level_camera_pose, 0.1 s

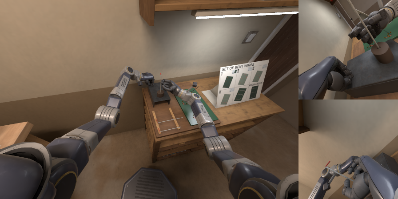R 76 432 507, -97 -21 -15, -15 0 99, 6, tips 17 31 107, 18 62 108, 6 43 68, -10 42 60, -22 41 54. L 17 524 611, 26 95 16, -83 30 -46, 0, tips 15 -47 121, 23 -54 127, 3 -50 124, -12 -51 122, -27 -53 109. Base. Camera 623, 0 75 66, 100 0 0
R519608377403479485485500599006t500500500i500500500m500500500r500500500l500500500 L504631403526595516417530454000t500500500i500500500m500500500r500500500l500500500 B500500500

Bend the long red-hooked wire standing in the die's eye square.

R521607379403482485485499599007t500500499m500501506r500499503l501499502 L504637401524596513416527453000t501498499i499508497m500502500r500499500
